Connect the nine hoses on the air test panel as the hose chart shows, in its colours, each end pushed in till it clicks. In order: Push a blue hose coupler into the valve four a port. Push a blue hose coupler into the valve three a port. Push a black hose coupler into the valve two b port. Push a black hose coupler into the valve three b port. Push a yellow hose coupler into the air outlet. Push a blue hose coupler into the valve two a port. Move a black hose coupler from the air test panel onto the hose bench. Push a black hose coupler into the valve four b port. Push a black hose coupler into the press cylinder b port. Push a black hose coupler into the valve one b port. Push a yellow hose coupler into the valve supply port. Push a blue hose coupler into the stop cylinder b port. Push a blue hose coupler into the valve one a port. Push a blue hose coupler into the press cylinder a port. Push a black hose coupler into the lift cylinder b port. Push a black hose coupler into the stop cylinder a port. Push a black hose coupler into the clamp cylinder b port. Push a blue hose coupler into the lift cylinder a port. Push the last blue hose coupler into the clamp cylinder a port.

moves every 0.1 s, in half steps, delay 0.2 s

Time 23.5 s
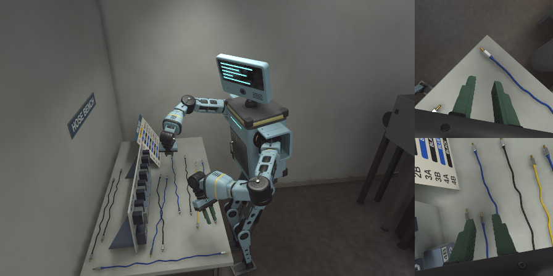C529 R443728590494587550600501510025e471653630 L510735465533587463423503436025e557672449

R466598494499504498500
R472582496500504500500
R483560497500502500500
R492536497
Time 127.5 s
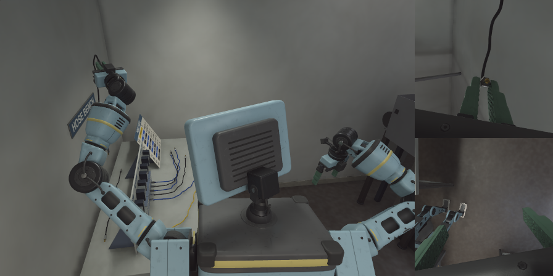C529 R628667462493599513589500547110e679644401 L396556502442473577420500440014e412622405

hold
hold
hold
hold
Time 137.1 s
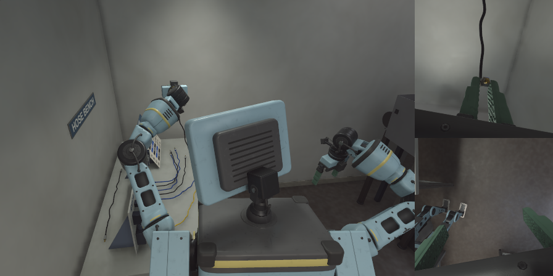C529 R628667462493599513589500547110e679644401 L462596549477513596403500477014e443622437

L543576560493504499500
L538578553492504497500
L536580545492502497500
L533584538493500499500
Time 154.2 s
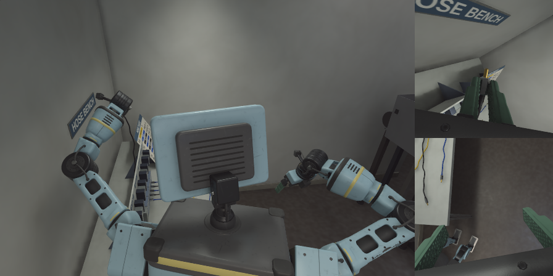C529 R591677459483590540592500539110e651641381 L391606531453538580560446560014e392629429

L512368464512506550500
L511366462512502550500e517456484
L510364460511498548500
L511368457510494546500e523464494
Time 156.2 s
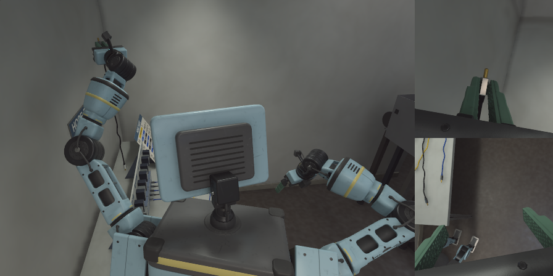C529 R591677459483590540592500539110e651641380 L396538509441477577579500561014e404608422

B503486506
R504502500 B504481507
B505477509
B506473511
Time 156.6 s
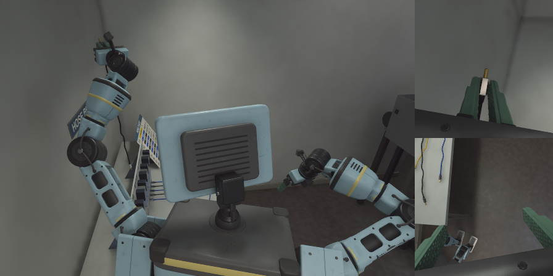C529 R595677460482590540591500540110e657641383 L399538507439477576578500562014e409608420

B507470512
B508467513
B508465514
B508463515
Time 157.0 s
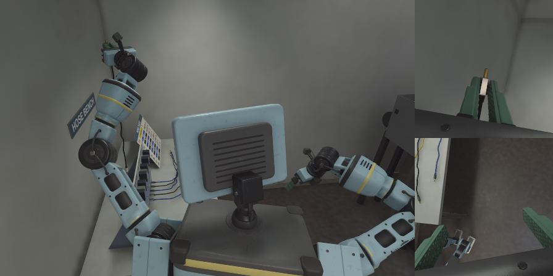C529 R605677464481590539590500544110e669641388 L408538504437477574576500565014e420608417

B508463515
B509463515
B509464515
B508465514
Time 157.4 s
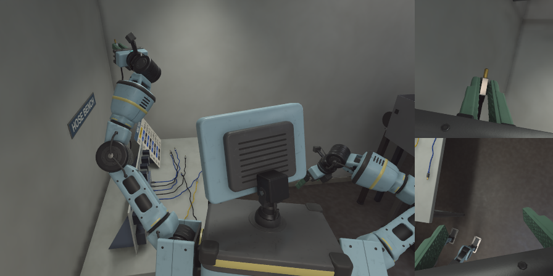C529 R617677468479590538588500548110e685641396 L418538499433477571573500568014e434608413

B507468513
B506471512
B506473511
B505477509
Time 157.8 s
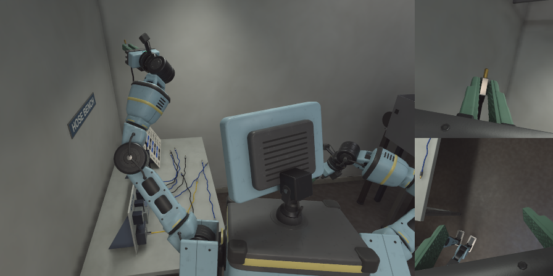C529 R628677473477590537586500552110e698641403 L429538496430477568570500572014e447608411

B504481507
B503486505
B502491504
hold
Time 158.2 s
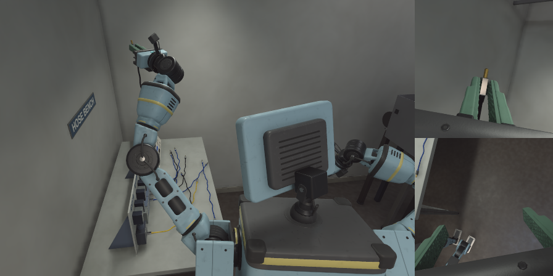C529 R634677476477590537585501553110e706641408 L434538495429477567569500573014e455608410

B501499501
B503498502
B505496505
B508493507
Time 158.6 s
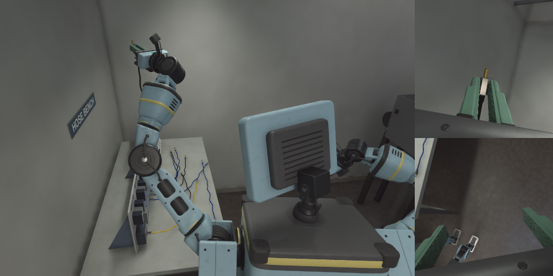C529 R634677477477590537584500554110e707641409 L433538494429477566568500573014e456608409

B510491509
B512490512
B514488514
B517486516
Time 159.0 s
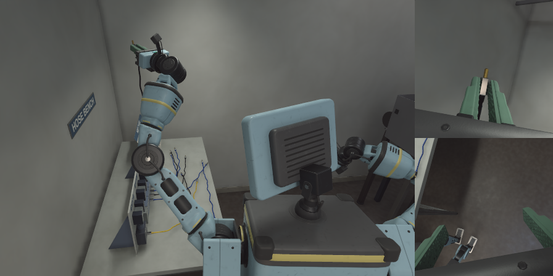C529 R635677483475590536583500556110e709641417 L434538494427477564566500575014e458608410

B519484518
B522483520
B524481522
B526479524
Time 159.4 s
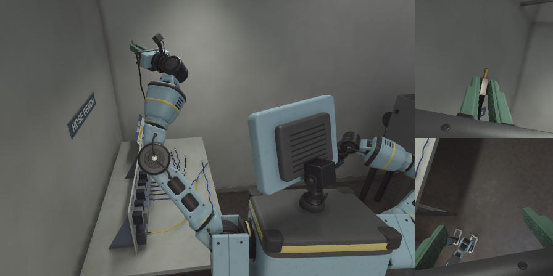C529 R636677494474590534580500560110e713641432 L434538495424477560562500578014e463608412

B527478526
B529477528
B531475529
B534473531
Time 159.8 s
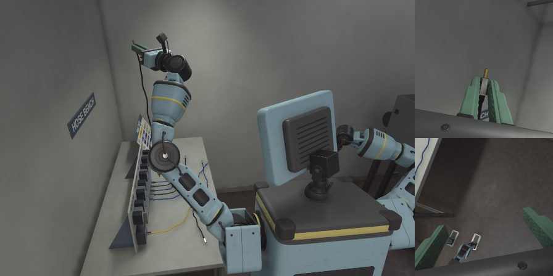C529 R636677510471590532575500566110e718641455 L435538495419477554556500583014e470608415

B536472532
B538471535
B539470536
B540468537
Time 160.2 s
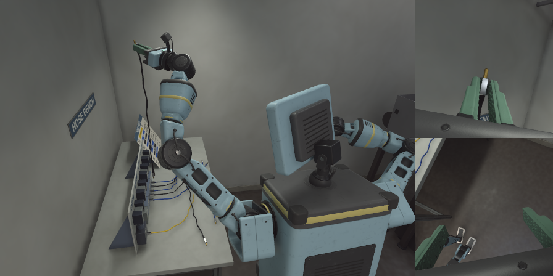C529 R633677534468590529567500574110e721641484 L436538496413477545546500589014e478608420

B541467538
B543467540
B544466541
B545465542
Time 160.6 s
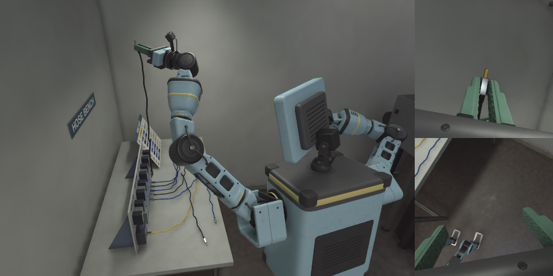C529 R629677555465590525559500581110e721641519 L436538497409477536537500593014e488608427

B546464543
B548463544
B548463544
B548463545
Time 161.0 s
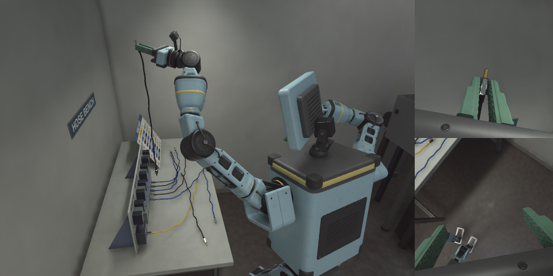C529 R621677581462590521548500588110e716641557 L437538499406477524524500597014e497608435

B549462545
B550462545
B550461546
B550461547
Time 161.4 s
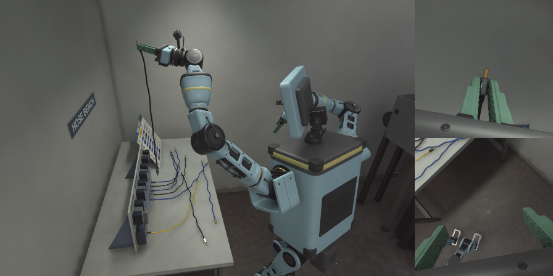C529 R608677606459590515536500593110e706641596 L437538500403477510511500599014e505608446

B550461546
B550462546
B551461547
B550462546
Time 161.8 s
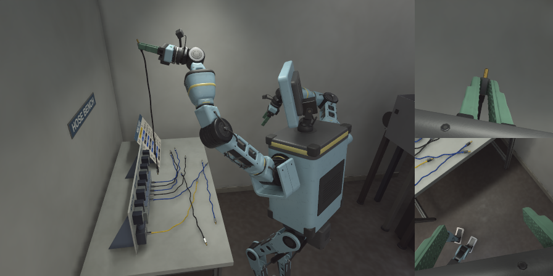C529 R592677631458590509522500598110e690641635 L437538502403477497497500600014e512608458

B549462545
B548462545
B548462544
B548463544
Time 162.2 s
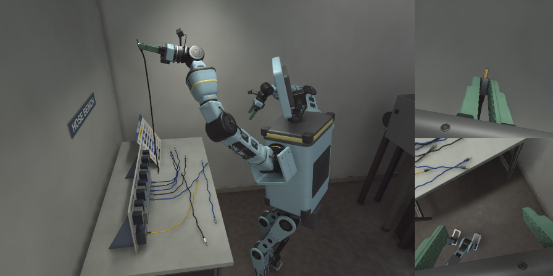C529 R572677653457590503508500600110e670641670 L437538504404477483483500599014e518608470

B547464543
B546465542
B545465541
B543466540
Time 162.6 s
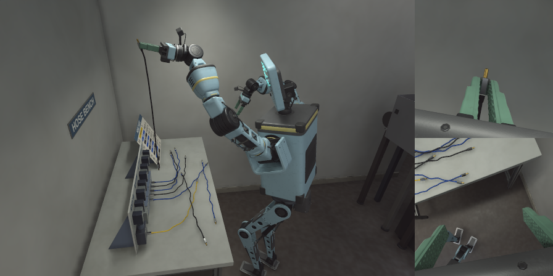C529 R551677671457590498495500600110e645641700 L436538506407477471470500595014e521608482

B541468539
B540469538
B539469536
B538470534
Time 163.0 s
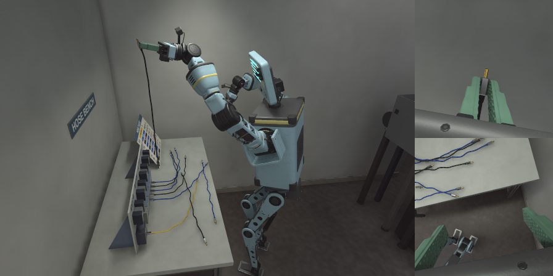C529 R530677684457590492483500599110e620641725 L436538506411477460459500591014e523608494

B536471533
B534474532
B533475531
B530476528
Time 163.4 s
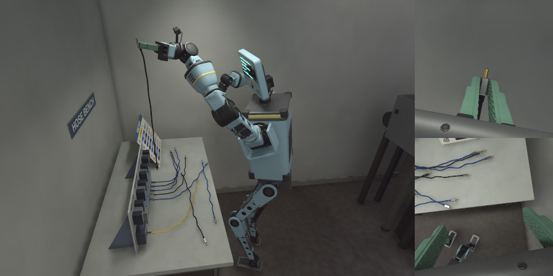C529 R511677694458590488473500596110e597641744 L435538508416477451450500587014e523608504

B528477526
B526479525
B524480523
B522482520
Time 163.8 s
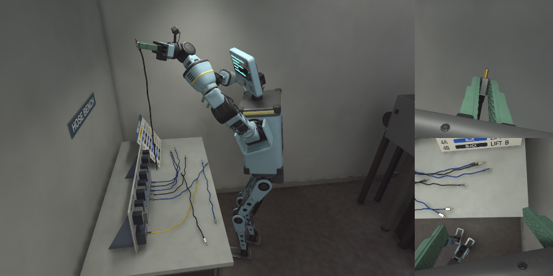C529 R495677700459590485466500594110e576641757 L435538508420477444443500582014e523608512

B520484518
B518486517
B515487515
B513489513
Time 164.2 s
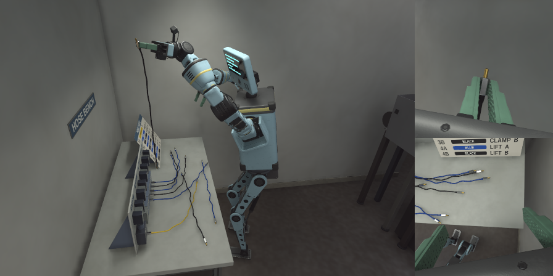C529 R483677704460590483460500592110e561641765 L434538509423477440438500579014e522608517

B511491510
B508493507
B506495505
B503497504
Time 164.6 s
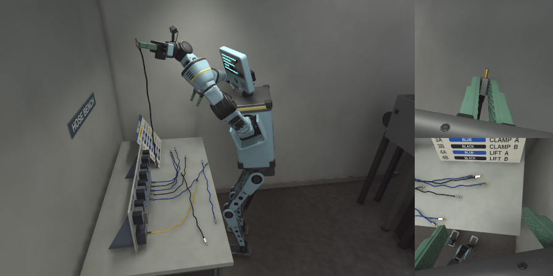C529 R477677706461590481457500591110e553641769 L434538509425477438436500577014e521608520

hold
hold
hold
hold
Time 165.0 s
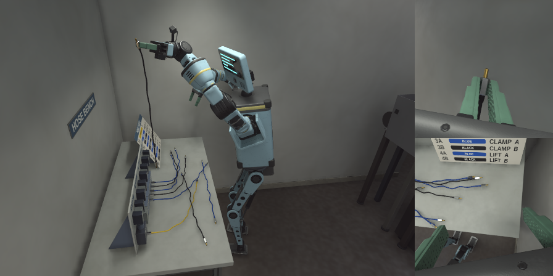C529 R476677706461590481457500590110e551641770 L435538509426477437435500576014e521608521

hold
R514496502501500497500 L501500511498502501500
R533488505503498492500 L501502522498504501500
R561480509509498485500 L503502536496508500500
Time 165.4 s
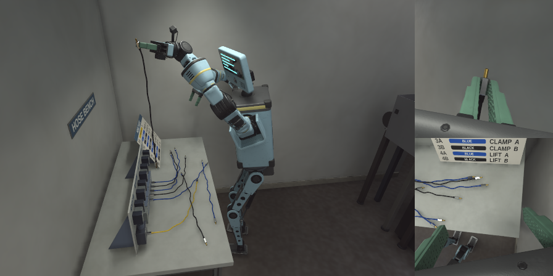C529 R477677706462590481457500590110e552641770 L434539510425477438436500577014e522608521

R581474513513498476500 L502504552493512499500
R590470514515496471500 L501506570489514501500
R587472513513496472500e517478499 L500508586487516501500
R569478512510498480500 L500510601487520500500e487508501
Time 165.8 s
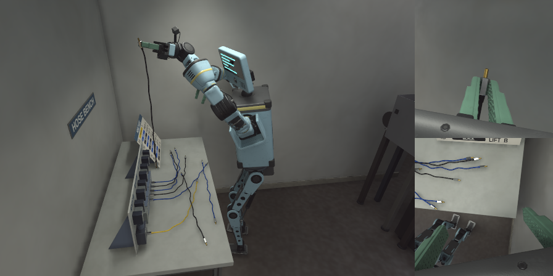C529 R492671708476596488455500589110e555638771 L435539521421474445442504581014e522609520

R546486510508500488500 L504508613485522500500
R521494503 L501512623483522501500
L503512631483524501500
L503516635484524499500
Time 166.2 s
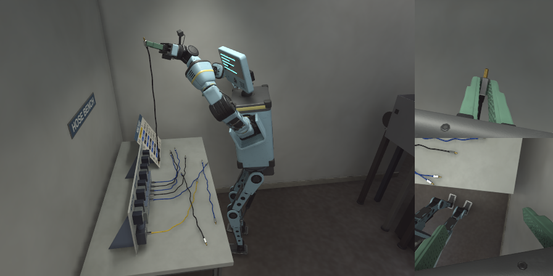C529 R503668710486599493454500589110e558636771 L436541545414467461455513588014e520610521

R500500500 L505516641482524499500
L505518641483522501500
L506522642485524500500
L506522642486522498500
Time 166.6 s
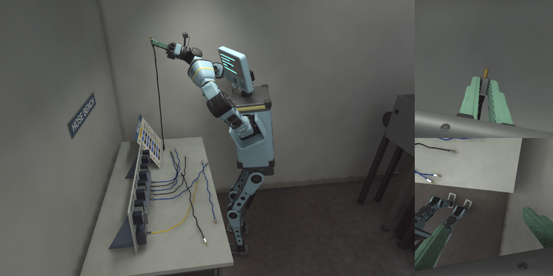C529 R503668710486599493454500589110e558636770 L437545575409464481471525592014e516607528

L506524642486522498500e482478557
L505526641488522499500e484478560
L507528640490522498500
L506532638489520496500
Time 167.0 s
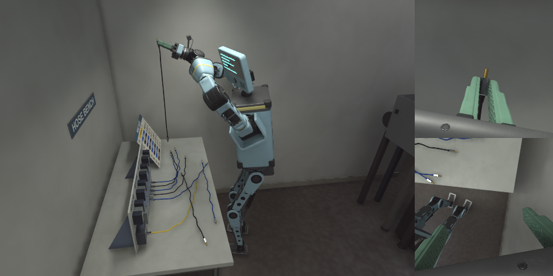C529 R503667710486599493454500589110e558636770 L439550606407464500486534593014e512602540

L505534639491518495500
L505534636494518496500
L508538637494520496500
L508540633495522494500
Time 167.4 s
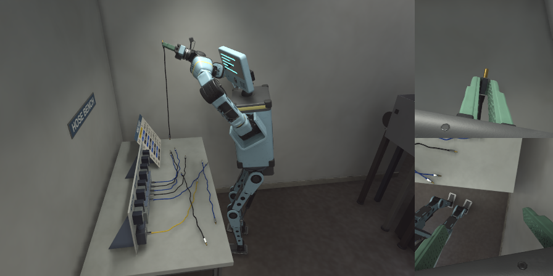C529 R503668710486599493454500589110e558636770 L440557636407467515501540592014e508600556

L507544631498526492500e492500578
L508546626500532491500
L510548621503540488500
L510552617505550487500
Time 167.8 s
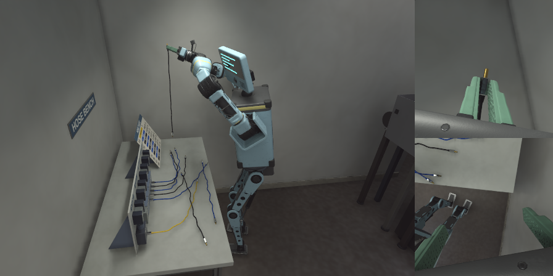C529 R503668710486599493454500589110e558636770 L442567664410472533520541589014e505601573

L511556610507556486500
L514566606508560483500
L516574601507562481500e448568522
L513588586504554480500e451572518
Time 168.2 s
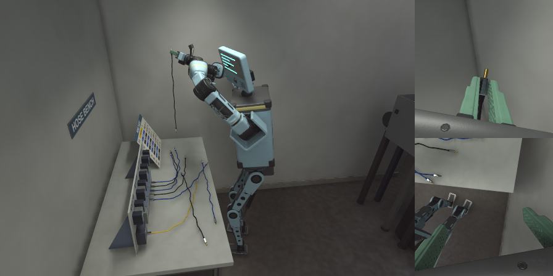C529 R503668710486599493454500589110e558636770 L445579689427480565557532575014e497610580

L511602567501542478500e459566517
L507612539495522476500e469552505
L502612510492502477500e480536494
L493612475484480479500e488518484
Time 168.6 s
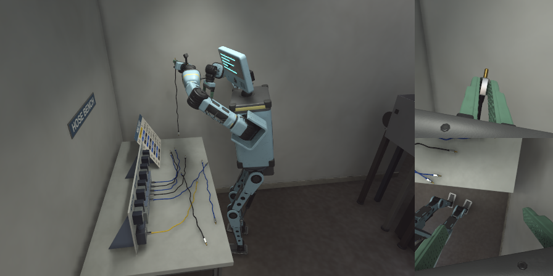C529 R503668710486599493454500589110e558636770 L447600704447489584582520554014e488624584

L487606449477466484500e502490475
L482598422474458488500e510472469
L480584404474456492500
L478578389476462491500
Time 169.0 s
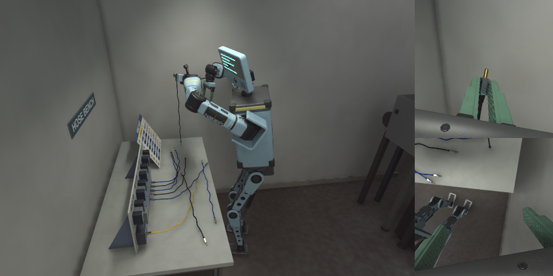C529 R503668710486599493454500589110e558636770 L445623694430508571571519568014e487624579

L480570384481470491500
L477572378487476486500
L480574379496482482500
L481580381501486478500
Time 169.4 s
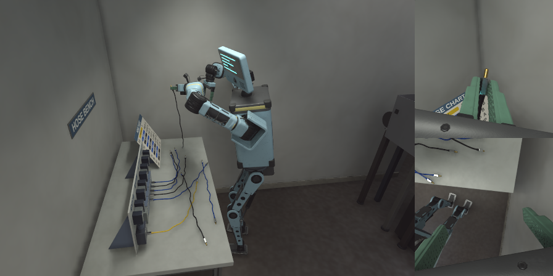C529 R503668710486599493454500589110e558636771 L440641667417524550555524580014e487623565

L480584384503488477500
L482590389504486474500
L485596395504484474500
L487600400503484472500
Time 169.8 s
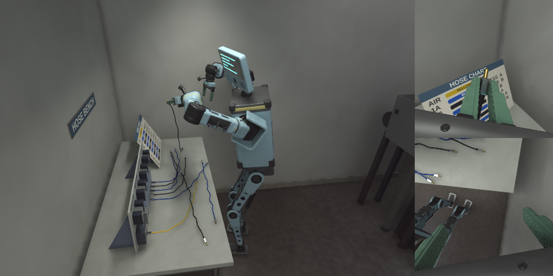C529 R503668710486599493454500589110e558636771 L436658645417536543551515585014e487632545

L490604406503482472500
L496610409503482472500
L499614412502480471500
L503614415502480471500
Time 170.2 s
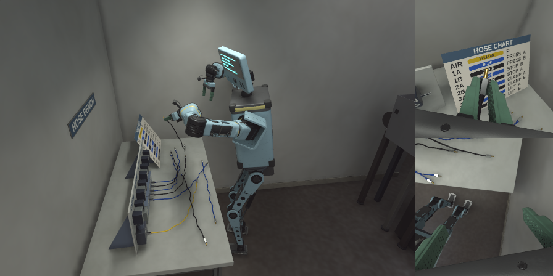C529 R503668710486599493454500589110e558636771 L434684622422553533540502592014e490643531

L507616420500480471500
L511620422500478471500e516540468
L513622423500476471500
L512622426498476472500
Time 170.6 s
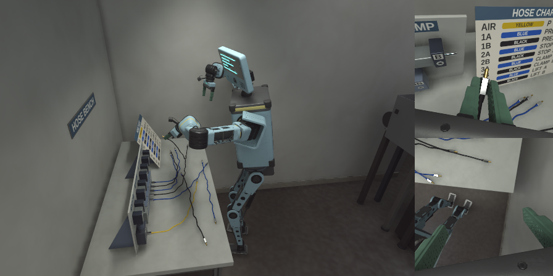C529 R503668710486599493454500589110e558636770 L435706607430567523526495596014e493654522

L511626429496476471500
L504620432495476474500
L496614434494476478500e497534503
L488600440492476484500
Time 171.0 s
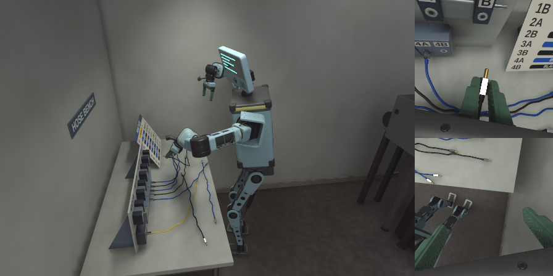C529 R503668710486599493454500589110e558636770 L437733591442581509507494600014e495663518

L481584449492476488500
L477564460494480492500
L476542471496486495500
L479524483497490499500
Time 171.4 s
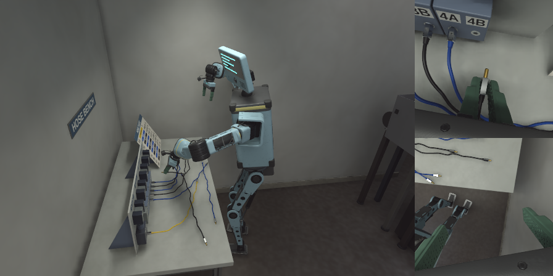C529 R503668710486599493454500589110e558636770 L433751580450587496490499599014e493670522

L487512491
L494504496
hold
hold
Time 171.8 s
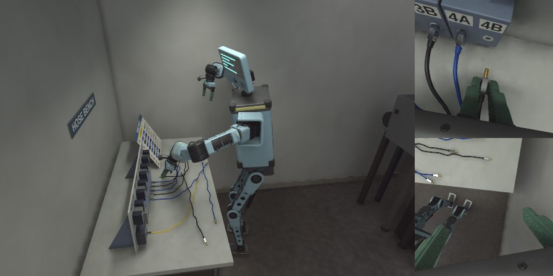C529 R503668710486599493454500589110e558636770 L429755577451587493485500599014e492671523

L500500500
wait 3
L493500499
L486500498
L478500495
L474500492
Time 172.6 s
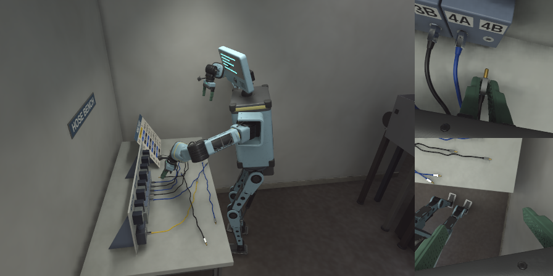C529 R503668710486599493454500589110e558636770 L428755577451587493485500599014e491672524

L477500493
L483498497
L490500498
hold
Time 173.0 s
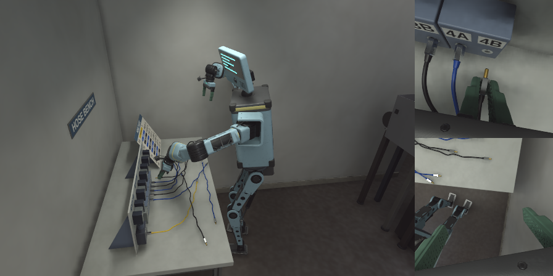C529 R503668710486599493454500589110e558636770 L423755576451587493485500599014e491672525

hold
hold
L494500496
L489500494
L483500492500498500500
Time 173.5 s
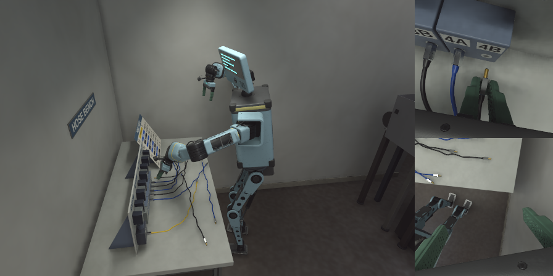C529 R503668710486599493454500589110e558636770 L423755576451587493485500599014e490672525

L480500494
L478500495
L480500496
L480498496499500503500
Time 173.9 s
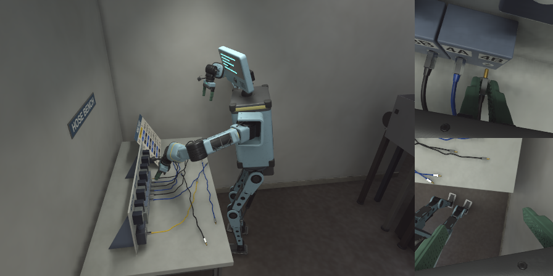C529 R503668710486599493454500589110e558636770 L419755574451587493484499599014e490672527

R499502498 L475498494
L470496492499500507500
L462496489500500509500
L467496491500498509500
